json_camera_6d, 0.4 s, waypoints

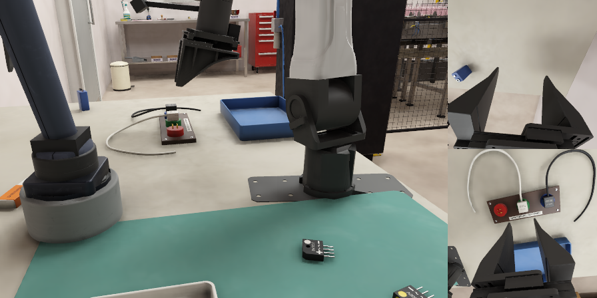R -82 -131 676, -19 93 31, -18 -34 92, 37. L -473 -165 736, 5 95 31, -100 7 -5, 75. Camera 220, -2 -93 -36
{"right": {"position": [-0.082, -0.131, 0.676], "rotation": [-0.965, -0.116, -0.233, -0.181, -0.343, 0.921], "gripper": 0.037}, "left": {"position": [-0.473, -0.165, 0.736], "rotation": [0.074, 0.307, -0.949, -0.996, 0.073, -0.054], "gripper": 0.075}}

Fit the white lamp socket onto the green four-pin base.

{"right": {"position": [-0.077, -0.144, 0.671], "rotation": [-0.966, -0.114, -0.232, -0.181, -0.338, 0.923], "gripper": 0.037}, "left": {"position": [-0.473, -0.165, 0.736], "rotation": [0.074, 0.307, -0.949, -0.996, 0.073, -0.054], "gripper": 0.075}}
